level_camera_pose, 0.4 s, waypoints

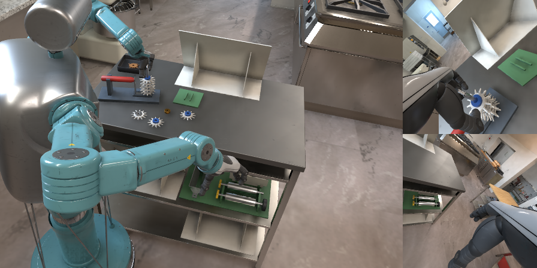R 117 707 601, 0 100 0, 88 0 47, 96, tips 15 -12 123, 21 106 124, 4 106 125. L -170 779 1267, 3 100 -3, -24 -2 -97, 33, tips 15 -14 110, 15 -80 111, 6 -44 76. Base. Camera 904, 6 66 75, 100 -9 0
R529677400500600500588500547096t500500500i500500500m500500500 L457695567503600497476498403033t500500500i500500500m500500500 B500500500

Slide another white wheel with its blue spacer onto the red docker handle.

L461677554502600497470498405033m500500498
